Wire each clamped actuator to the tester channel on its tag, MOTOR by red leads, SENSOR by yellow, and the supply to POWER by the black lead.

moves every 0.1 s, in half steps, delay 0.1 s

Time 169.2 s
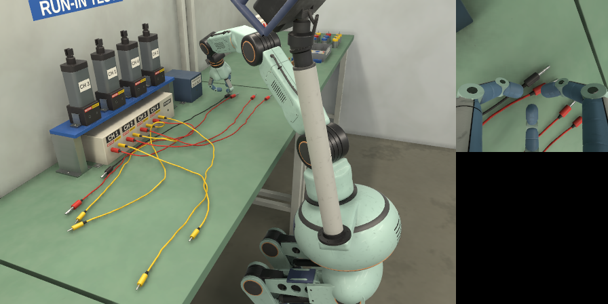C528 R492643665520590538598479501028t500478633i519511633m481511632e524572567

R502542507499500502500
R502546507
R503540505
R501532502
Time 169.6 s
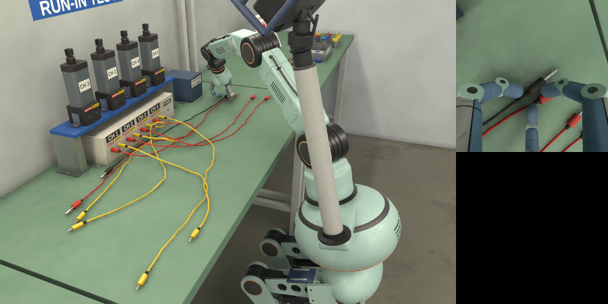C528 R493651666519591538598479501028t500478633i519511633m482511632e523574569

R499524502t500504500i495497500m503498501
R499524502i496497500
R501524502i496497500
Rt500503500m501497502
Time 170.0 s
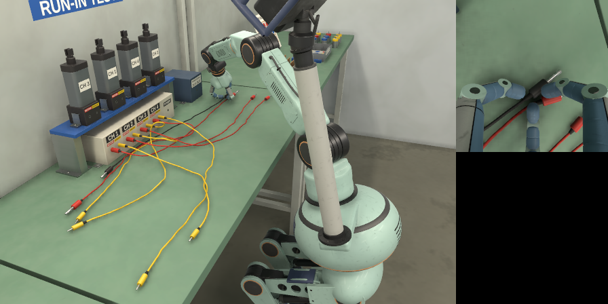C528 R493652667519590539598480500022t500482632i519511632m487509630e523574569

Rt500503501m501498503
Rt500503500m501498502
R500522500t500503500i501500501m501498502
Rt500504500m501497502
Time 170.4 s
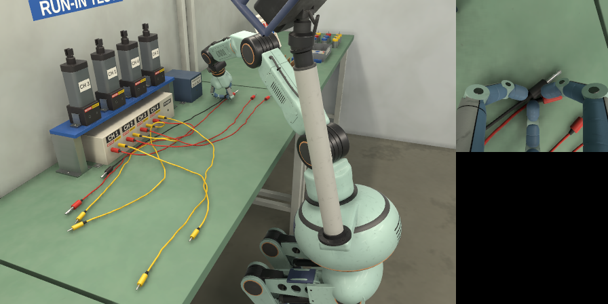C528 R493652667519590539598479500017t500486632i520511631m490508630e523574569

Rt500501500m501498502
Rt500497501i502501502m501497502
Rm501497502
Rt500498501m497500502
